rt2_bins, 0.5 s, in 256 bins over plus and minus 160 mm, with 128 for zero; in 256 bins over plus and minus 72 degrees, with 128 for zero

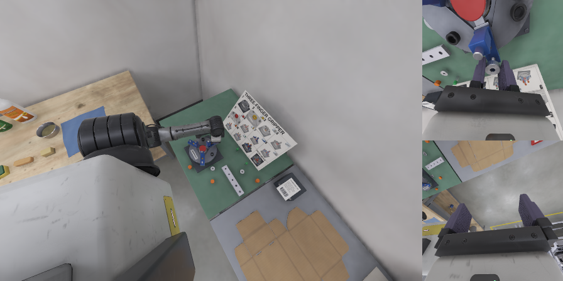R 318 -408 697, 0 0 -100, 0 -100 0, 94. L 329 384 129, 1 0 -100, 33 94 0, 27. Base. Head 70 66. Camera 180 56 917, 14 38 -91, 94 -34 0

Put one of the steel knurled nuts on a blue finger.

0 128 128 128 128 128 128 0 128 128 120 128 128 128 218 128 128 128 128 128
